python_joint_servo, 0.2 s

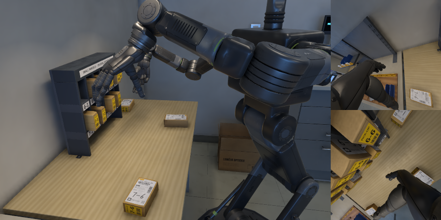R joints 6 57 25 98 82 -99 118, 414 -452 1077, 51 78 -35, -5 -39 -92, 96, tips 15 -12 123, 23 106 124, 6 106 125, -10 40 66, -22 40 59. L joints 96 27 -74 87 -118 89 -123, 566 93 1203, 0 0 -100, -100 0 0, 96, tips 15 12 123, 21 -106 124, 4 -106 125, -13 -107 122, -28 -104 102. Torso joints 383. Base. Camera 641 686 1412, -30 -87 -40, -94 33 -3
right.servo_j([0.107, 0.988, 0.440, 1.707, 1.434, -1.731, 2.065])
right.gripper.move(0.096)
right.move_thumb(0.015, -0.012, 0.123)
right.move_index(0.023, 0.106, 0.124)
right.move_middle(0.006, 0.106, 0.125)
right.move_ring(-0.010, 0.040, 0.066)
right.move_little(-0.022, 0.040, 0.059)
left.servo_j([1.673, 0.468, -1.293, 1.526, -2.051, 1.561, -2.149])
left.gripper.move(0.096)
left.move_thumb(0.015, 0.012, 0.123)
left.move_index(0.021, -0.106, 0.124)
left.move_middle(0.004, -0.106, 0.125)
left.move_ring(-0.013, -0.107, 0.122)
left.move_little(-0.028, -0.104, 0.102)
torso.move(0.383)
base.move(0.000, 0.000, 0.000)

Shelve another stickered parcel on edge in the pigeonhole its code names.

right.servo_j([0.060, 1.112, 0.356, 1.678, 1.524, -1.723, 1.800])
right.move_little(-0.021, 0.039, 0.059)
left.servo_j([1.671, 0.468, -1.293, 1.526, -2.052, 1.559, -2.149])
